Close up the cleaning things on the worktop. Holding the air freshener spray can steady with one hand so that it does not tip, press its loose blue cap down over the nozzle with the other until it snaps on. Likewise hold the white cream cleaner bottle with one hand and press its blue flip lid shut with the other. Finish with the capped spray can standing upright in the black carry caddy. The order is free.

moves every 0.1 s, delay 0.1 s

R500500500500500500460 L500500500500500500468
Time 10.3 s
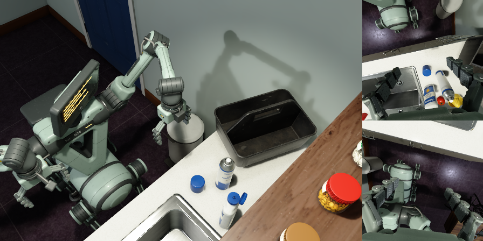C553 R393727345500600500427500432116e312693351 L490722399500600500573500568116e475690477

R501501500500498495500 L502501500499497502500
R503502499500496488500 L505503500497492505500e513510502
R504503499500495484500 L507504499496489508500e522517504
R505503499500494483500 L509504499495487509500e524521504
R505502498500494483500 L510504499495486510500e523522506
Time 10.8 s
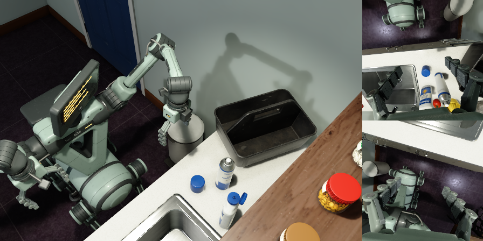C553 R394728345518598500432513427101e306699348 L493723398492600495563509577104e480693478

R504502498501494483500 L510505500495486510500e517518507
R505502499501494483500 L510505500495486510500
R505502500500494483500 L509504499495485510500
R505502499500494483500 L510504499495485510500
R505502499500494483500 L510505499495486510500e512516512
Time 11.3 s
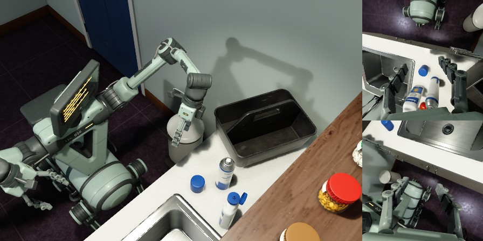C553 R397729344549587505449533420076e294716342 L498726398476595481536527589084e488703483

R505502499500494483500 L510505499495486510500e513518512
R505502500501494483500 L510505499495486510500
R505502500501494483500 L510504500495486510500
R505501499500494483500 L510504499495486510500
R506501499500494483500 L510504499495486509500e508519514
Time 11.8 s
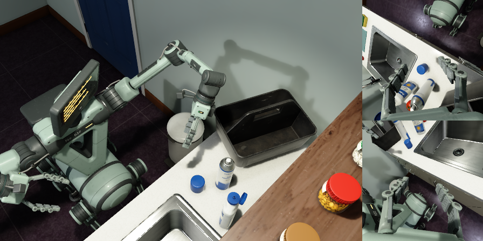C553 R400731344574566513473547416076e286738336 L504728398466587463504540592084e494711490

R506501500501494483500 L510504499495485509500e508521515
R506501500501494483500 L511505500495485510500e505518516
R507500500500495483500 L510504500494486510500e503515516
R507500500500495483500 L510504499495486510500e501514516
R507501501500494483500 L511504499495486510500e502516515
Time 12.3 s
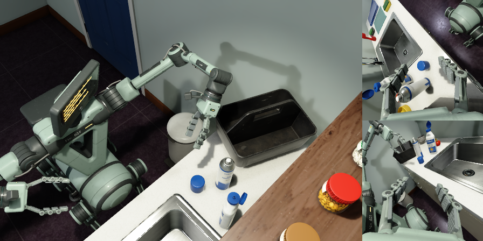C553 R404731344590538522499552415076e284760334 L510731397463575445471546584084e497721498

R508501501500494483500 L511504499495486510500e504521515
R509499501500494483500 L511504499495485510500e503521515
R511499501501494483500 L511504499495485509500
R512499501501494483500 L510504500495486509500
R513499503500494484500 L510504500495486510500
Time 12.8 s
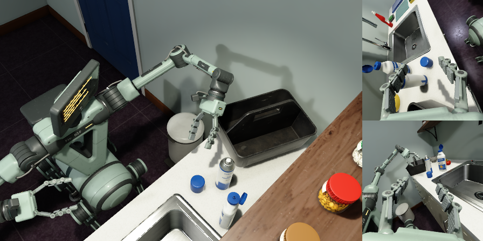C553 R409731345594507533526549417076e284777335 L516733396468563429440545566084e498731506

R515499504499494484500e513518494 L511504499495486510500
R518499504499495486500e520520489 L511504499495486510500
R519499503499496489500e524520487 L511504500495485510500
R521499505499497492500e527517486 L511504500495485509500
R523500507498498495500e528513485 L511505500494486509500
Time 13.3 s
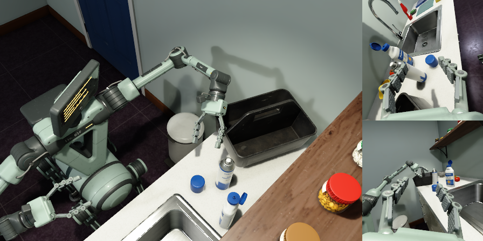C553 R418730347589483543546538420076e293787331 L522735396479550416417536542084e496740514

R526500507497499499500e526503483 L511505500494486510500
R530501509497500502500e525490481 L511504500495486510500
R531502509496501504500e521480481 L511503500495486510500
R531504509496502507500e520475481 L512505500495486510500
R532505509495503509500 L512505500495486510500
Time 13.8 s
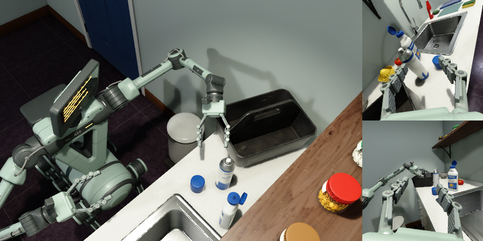C553 R435731352588487545547534418076e308787321 L528738396496538408403522514084e494748521

R532506508494504510500 L511504500495486510500
R533508508493505512500 L510504500495486509500
R535510509493506513500 L510504500496486509500
R538512509492506513500 L509503500496489508500
R539515509491505514500 L506502500497493505500
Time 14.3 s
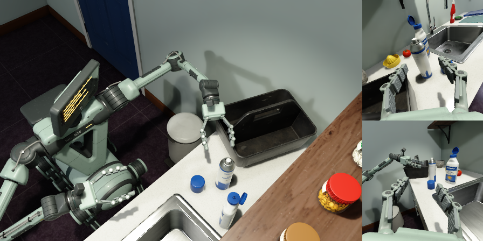C553 R454735358591511539534532411076e325772312 L534740396514531406401504486084e492755524

R540517510490505514500 L503502500499496503500
R541518510489506513500
R541520509488505512500
R542522509488505512500e553476506
R543524509487504511500e552476510
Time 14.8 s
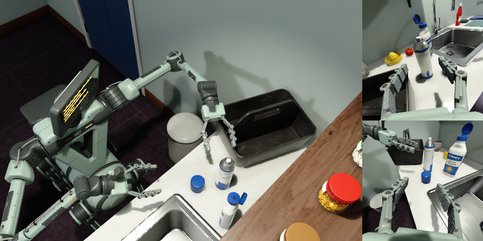C553 R476746364588540527521519404076e354760309 L535741396518530406402500481084e492756525

R543526509486503510500e550481513
R538524507488503508500e543486514
R529518505491502505500
R517510502495501502500
R506503499498501501500
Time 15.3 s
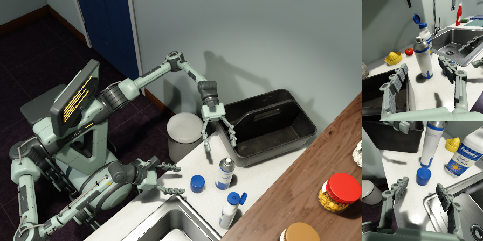C553 R496758369581557514517501401076e378750316 L535741396518530406402500481084e492756525

R501500499
R500499499
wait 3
R500500499
hold
hold
R502501500
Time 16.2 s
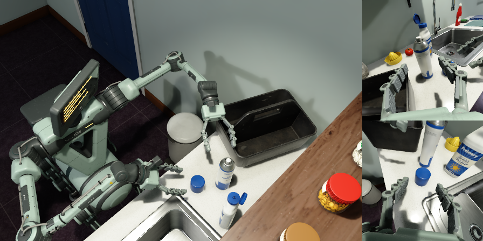C553 R497759369581557513516500401076e380750316 L535741396518530406402500481084e492756525

R515510502
R528520504
R533525505
R531522504
R523516504
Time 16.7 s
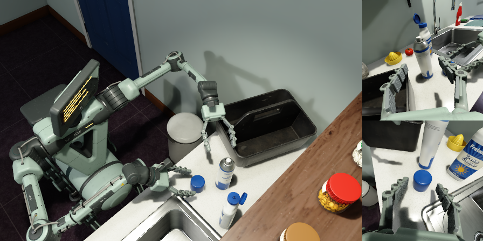C553 R507766370581558513516500401076e388754320 L535741396518530406402500481084e492756525

R513509503
R505504501
hold
hold
R500500500500500500470
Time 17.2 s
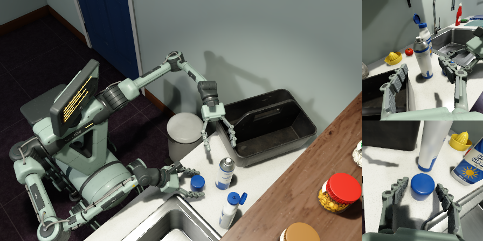C553 R514771371581558513516500401076e393756322 L535741396518530406402500481084e492756525

hold
hold
hold
hold
hold
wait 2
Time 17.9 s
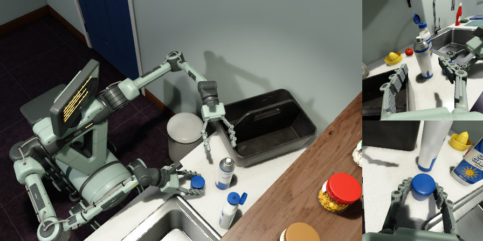C553 R514771371581558513516500401053e393756322 L535741396518530406402500481084e492756525

hold
hold
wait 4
R499486501
R497470502e500480502
R493458506
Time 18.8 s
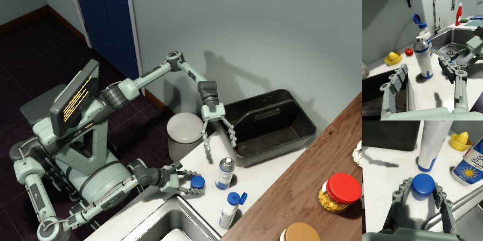C553 R514769371581557513516500401051e393755323 L535741396518530406402500481084e492756525

R490453509
R488450512
R487450514
R487450515e500469509
R487450514e499468510
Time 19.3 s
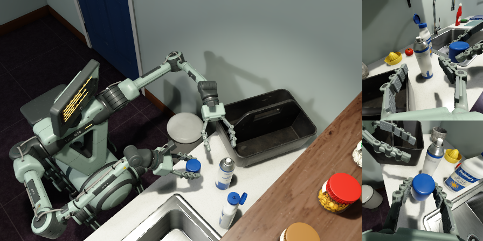C553 R508743377581558513516500401051e393741326 L535741396518530406402500481084e492756525

R487450514e500470512
R489451514e501472514 L501501498
R497459510 L503504486
R507469505 L505508474
R524486497 L506512466
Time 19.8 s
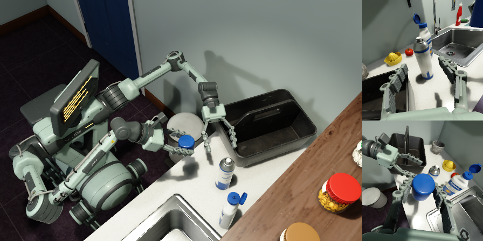C553 R502716384580558513516500401051e394724333 L535741394518529406402500481084e493754523

R540500490 L507511466e512483479
R549509486 L506510469
R551512485 L505509473
R550511485 L503505482
R546510486 L502503491499499500460
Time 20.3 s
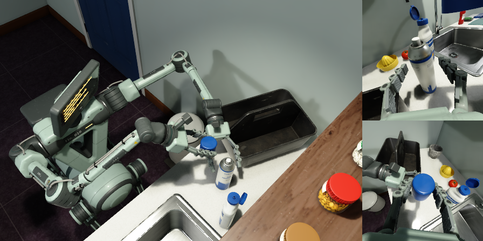C553 R523715379580558514517500401051e407725345 L539747376518530406402500481084e499744512

R534508490 L501500497
R521505493
R510502495
hold
R501501500
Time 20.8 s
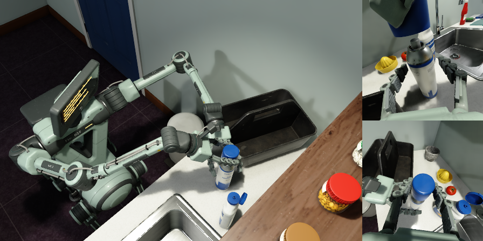C553 R539719374581558513516500401051e416726358 L539748374519529406402500481084e500743510

hold
hold
hold
hold
hold
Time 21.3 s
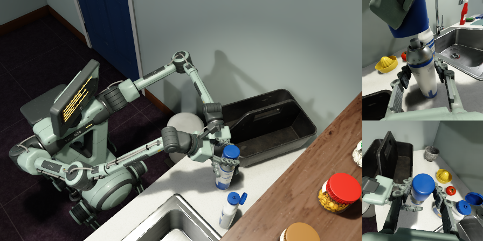C553 R539719374581558513516500401051e416726358 L539748374519529406402500481055e500743510

R499513501500500500490
R499526502e495513480
R500527501
R500521500
R500519500500500501500
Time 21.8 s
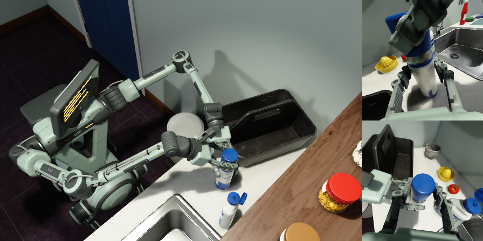C553 R539727375581557513516500401052e415730352 L539748374519529406402500481054e500743510

R501516500500500502500
R503518501
R503521501500500504500
R503522500
hold
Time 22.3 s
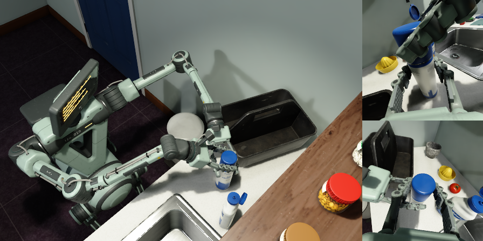C553 R539730375582556513516499401054e415733350 L539747374519529406402501480054e500743510

hold
R503514500500500504500
R502507500500500503500
R501502500
R500498500500500501522
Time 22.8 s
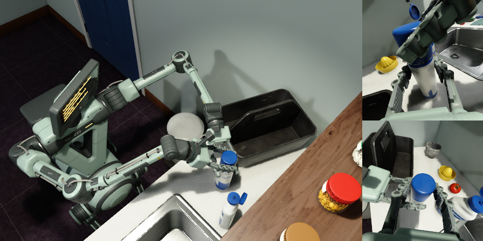C553 R539730375582556513516500401054e415733350 L539748374519529406402500480054e500743510

hold
hold
hold
R500498501
hold
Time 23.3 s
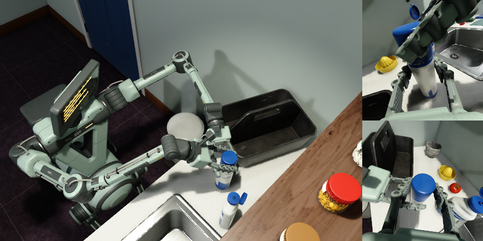C553 R539730375581557513516500401058e415733350 L539748374518529406402500481054e500743510

hold
hold
R498500499
R489498498
R478495496 L500498500
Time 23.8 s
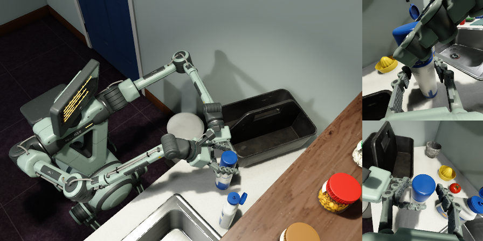C553 R539729375581557513516500401076e415732350 L539748374518529406402500481054e500743510

R470493495e479496475 L500488502
R467491495e476494475 L499475507
R467487495 L497466518500501500500
R470485496 L497464529
R479488498 L497465538500501500500
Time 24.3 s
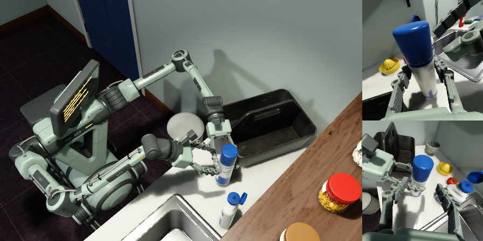C553 R523725372581557513515500401076e404731338 L539739377518529406402500481054e499742512

R487491499 L496465542
R494495500 L496466543500502500500
L495466543
R500500500 L495466543
L496467543499501500500
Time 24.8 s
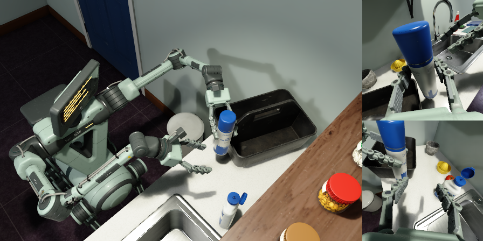C553 R517721372581557513516500401076e400729335 L536719400516530406401500483054e494748521

L501471542499502500500
L508479540500502500500
L521492536
L532505533500501500500
L538513530500501500500
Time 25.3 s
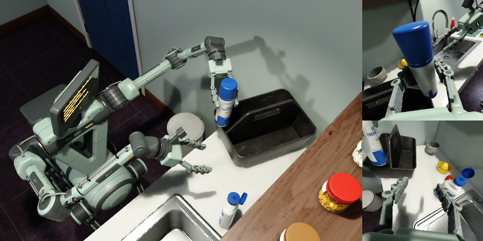C553 R516720372581557513516500401076e400729335 L540707423514529405401500486054e492751524

L538514528500501500500
L528511520
L517507512
L508502505
L502500502
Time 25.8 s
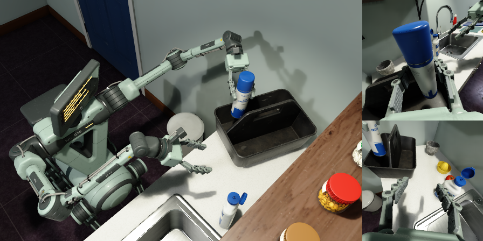C553 R517721372581557513516500401076e400729335 L556713435512529405401500488054e493752523

hold
hold
L500517500
L500534500
L501543500
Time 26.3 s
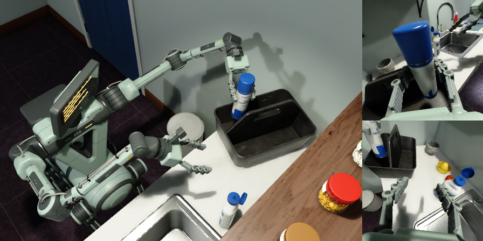C553 R516721372581557513516500401076e400729335 L557718436512530405401500487054e492753524

L499543500
L499542500
L500541501e491520508
L500532501e494516505
L499521500
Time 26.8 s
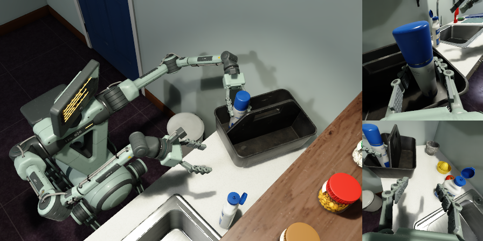C553 R517721372581557513516500401076e400729335 L557742436512529405401500487054e486766531

L499512500
L500507500500500500525
L500503500
hold
hold
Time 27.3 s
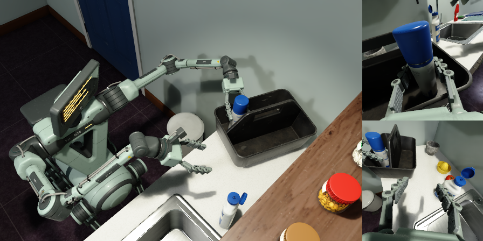C553 R516721372581557513516500401076e400729335 L557747436512529405401500487055e485769532

hold
hold
hold
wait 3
R501507493500505499530 L498495515
R503515486500510497500 L496489530
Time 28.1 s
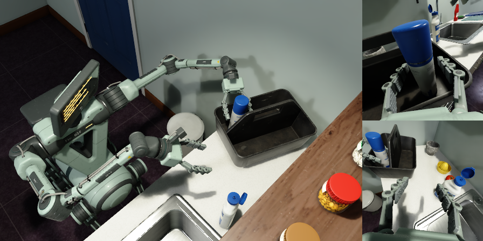C553 R517721372581557513516500401076e400729335 L557747436512529405401500487080e485769532

R504519482499513496500 L494483536
R505521479499514497500 L493476534501500500460
R505522478500515496500 L492465527502500500460
R505523479500515496500e497503496 L490456518502499500460
R505522479499515496500 L489453511502499501500
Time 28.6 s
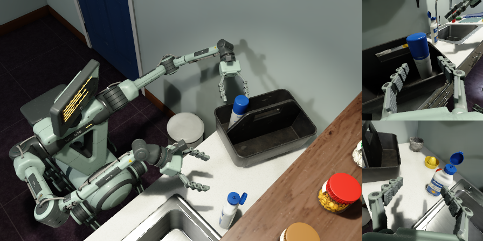C553 R519731362585552492491499400106e397733331 L554735453512530405401500487079e483770533

R504521479499515496500 L490456504502499501460
R504522480500515497500 L494468486502499500460
R504520481500514497500 L498481468502499500460
R503515486499510497500 L501492456501499500460
R502509492499506498500 L502498449501499500500
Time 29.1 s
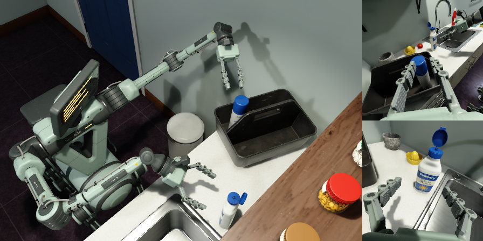C553 R521743350583545467463500407106e398736331 L550716449514534407401500485039e489759528

R501504496 L503500446502499500500
R500501499500501500500 L503501445502498500500e509479485
L503501445501498500500
L502499447501499500500
L503501446502499501500
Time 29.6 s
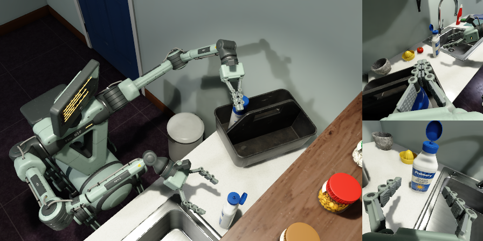C553 R522745348582544462458500409106e399737331 L551715420516537409402500483000e495748520

L503501445
L503500446501498500500
L504500447501498500500e508477469
L503500446501498500500e507475465
L503500446502498500500
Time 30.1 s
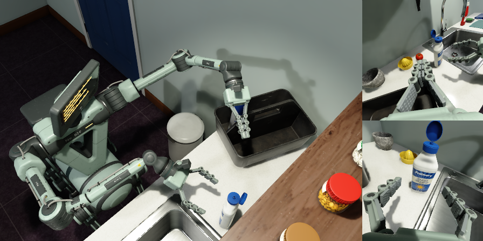C553 R522745348582544462458500409106e399737331 L553715390517541410402499481000e500735504

L503500446
L504500446501498500500
L504500448501498500500
L503500452501499500500
L502500464501499500500
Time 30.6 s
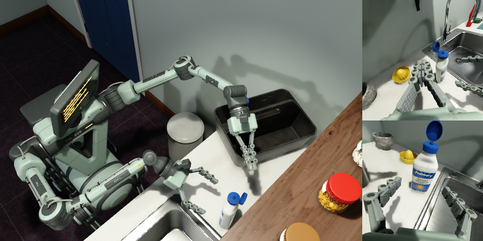C553 R522745348582544462458500409106e399737331 L554715360519544412402499479000e503724479

L502500477
L502499490500499499500
hold
hold
hold
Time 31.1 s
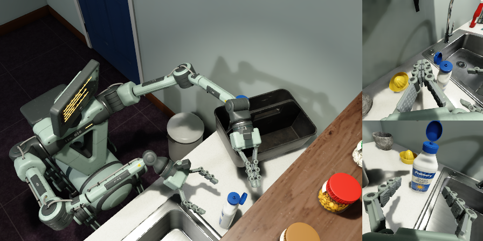C553 R522745348582544462458500409106e399737331 L555715348520546413403500478000e503722468

L500500500
R502501499
R512507494
R522513490e512505508
R527516487
R528515487
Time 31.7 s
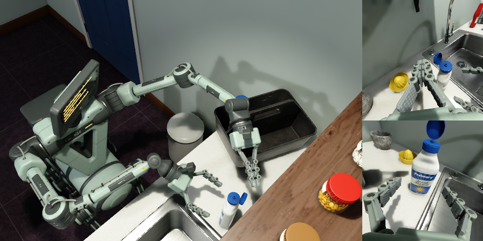C553 R527748345582544462458500409106e402738333 L555715348520546413403500478000e503722468

R525514488500501500500
R521512490
R514507494
R508503496
hold
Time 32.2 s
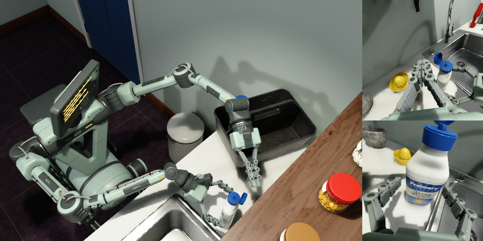C553 R539755340581544462457500410106e409743339 L555716348520546413403500477000e503722468

R501501500
R500500501500500500466
R500500500
hold
hold
